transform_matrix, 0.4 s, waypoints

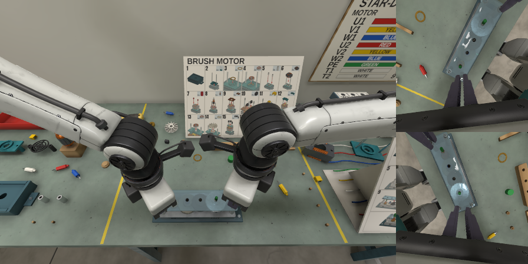R 311 -94 94, 1 0 -100, 87 -50 0, 18. L 301 97 75, 0 1 -100, -81 -59 0, 8. Base. Head 0 48. Camera 148 0 529, 67 0 -74, 0 -100 0
right matrix: 0.499 0.867 0.005 0.311 0.867 -0.499 0.003 -0.094 0.005 0.003 -1.000 0.094; gripper: 0.018
left matrix: 0.593 -0.805 -0.002 0.301 -0.805 -0.593 0.006 0.097 -0.006 -0.002 -1.000 0.075; gripper: 0.008
base: 0.000 0.000 0.000
head: 0.000 0.839

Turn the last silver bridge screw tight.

right matrix: -0.420 0.908 0.002 0.328 0.908 0.420 -0.005 -0.095 -0.005 0.000 -1.000 0.095
left matrix: -0.317 -0.948 -0.002 0.302 -0.948 0.317 0.001 0.096 0.000 0.002 -1.000 0.072; gripper: 0.000
